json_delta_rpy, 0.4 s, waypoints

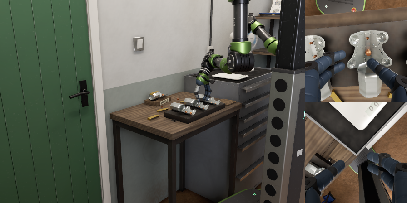R 409 -197 285, 0 0 -100, -52 -85 0, 39, tips 0 -29 145, 12 28 146, -12 28 146. L 338 183 84, 0 -1 -100, -3 100 -1, 38, tips 0 28 146, 12 -27 147, -12 -27 147. Base. Camera -891 1354 558, 80 -53 -28, -56 -83 -2

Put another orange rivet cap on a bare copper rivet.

{"right": {"position": {"x": -0.2, "y": -0.1, "z": -0.3}, "thumb": {"thumb_x": 0.0, "thumb_y": -0.1, "thumb_z": 0.0}, "index": {"index_x": 0.0, "index_y": -0.7, "index_z": 0.1}, "middle": {"middle_x": 0.0, "middle_y": -0.9, "middle_z": 0.1}}, "left": {"position": {"x": 73.1, "y": 74.1, "z": 25.5}, "grip": 0.13, "thumb": {"thumb_x": 0.0, "thumb_y": -14.4, "thumb_z": -1.7}, "index": {"index_x": 0.0, "index_y": 12.6, "index_z": -1.1}, "middle": {"middle_x": 0.0, "middle_y": 11.7, "middle_z": -1.1}}, "base": {"forward": 0.0, "left": -0.1, "turn_left": 0.0}}
